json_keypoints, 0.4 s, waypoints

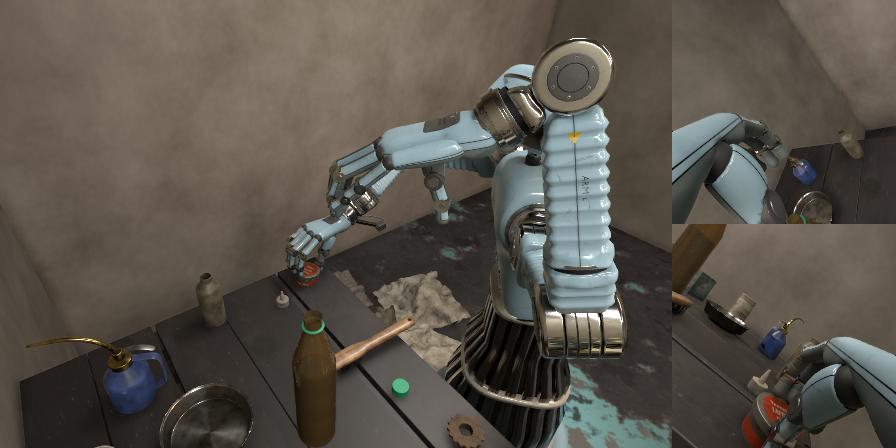R 580 120 34, 17 36 -92, 48 78 39, 58, tips 16 54 128, 25 127 128, 7 130 128, -11 122 123, -27 120 107. L 363 432 438, 0 0 -100, -100 0 0, 108, tips 16 -23 126, 25 -155 127, 7 -155 127, -11 -156 122, -28 -156 103. Camera 322 907 730, 20 -80 -56, -97 -24 1
{"right": {"points": [560.3, 77.2, 143.8, 561.2, 89.8, 18.2, 599.1, 151.1, 49.1], "thumb": [15.8, 53.5, 127.8], "index": [25.4, 127.0, 127.6], "middle": [6.5, 129.9, 127.9], "ring": [-11.4, 121.8, 122.6], "little": [-27.5, 120.1, 106.6]}, "left": {"points": [363.3, 431.7, 557.8, 299.3, 431.6, 437.9, 427.3, 431.5, 437.8], "thumb": [16.1, -22.8, 126.3], "index": [24.9, -155.2, 127.3], "middle": [6.5, -155.1, 127.3], "ring": [-11.4, -155.8, 122.5], "little": [-27.9, -155.7, 103.1]}}

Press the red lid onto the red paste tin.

{"right": {"points": [565.9, 86.0, 142.4, 565.7, 97.1, 18.8, 597.3, 148.1, 39.6], "thumb": [15.9, 59.6, 127.8], "index": [24.7, 120.7, 127.5], "middle": [6.7, 121.6, 126.9], "ring": [-11.4, 121.6, 122.6], "little": [-27.5, 120.0, 106.6]}, "left": {"points": [363.6, 431.7, 557.6, 299.5, 431.5, 437.7, 427.5, 431.4, 437.6]}}
